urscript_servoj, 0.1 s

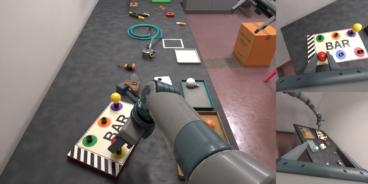R joints 41 29 -13 100 -74 84 -68, 603 -106 254, 0 97 -26, 91 11 41, 128. L joints 48 91 -62 114 -122 59 -119, 525 626 67, 44 23 -87, 45 -89 0, 38. Torso joints 663. Camera 151 827 603, 62 -47 -63, -61 -79 -1
servoj([0.7223, 0.4978, -0.2308, 1.7525, -1.2901, 1.4660, -1.1935]) # right
rq_move(0) # right
servoj([0.8339, 1.5902, -1.0886, 1.9920, -2.1359, 1.0353, -2.0710]) # left
rq_move(178) # left
set_torso([0.663])

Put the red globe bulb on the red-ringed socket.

servoj([0.7226, 0.4976, -0.2312, 1.7517, -1.2902, 1.4661, -1.1939]) # right
servoj([0.8572, 1.4928, -1.0554, 1.9998, -2.2259, 1.3081, -1.7141]) # left
rq_move(190) # left
